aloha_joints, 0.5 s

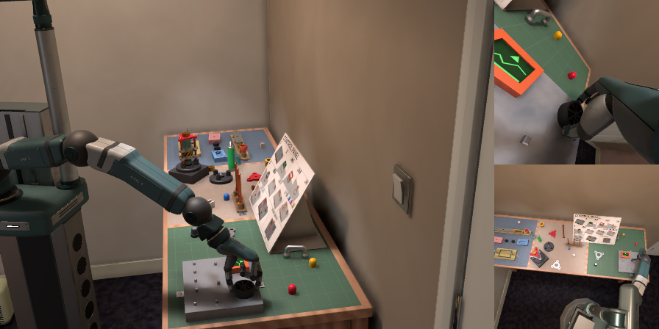R joints -82 70 49 21 -24, 165 772 49, 25 5 -97, -19 98 0, 31, tips 13 15 124, 15 76 126, 6 45 63. Torso joints 656. Base. Camera 1338 1070 867, -91 -21 -36, -21 98 -4
[-1.435, 1.229, 0.863, 0.359, -0.412, 0.33, 0.013, 0.015, 0.124, 0.015, 0.076, 0.126, 0.006, 0.045, 0.063, 0.656, 0.000, 0.000, 0.000]

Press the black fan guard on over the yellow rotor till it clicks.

[-1.430, 1.239, 0.838, 0.389, -0.319, 0.17, 0.019, 0.038, 0.120, 0.017, 0.056, 0.122, 0.006, 0.045, 0.063, 0.656, 0.000, 0.000, 0.000]
